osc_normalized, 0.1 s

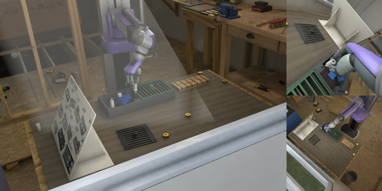R 633 -68 152, 0 0 -100, 50 -87 0, 7, tips 15 35 121, 23 62 123, 6 53 122, -8 29 64, -17 31 56. Base. Camera 2050 -363 870, -85 20 -48, 27 96 -7

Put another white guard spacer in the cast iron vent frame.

[-0.003, 0.000, -0.012, 0.001, -0.010, 0.000, 1.00, 0.000, 0.000, 0.000, 0.000, 0.000, 0.000, 0.000, 0.000, 0.000, 0.000, 0.000, 0.000, 0.000, 0.000, 0.000, 0.000, 0.000, 0.000]
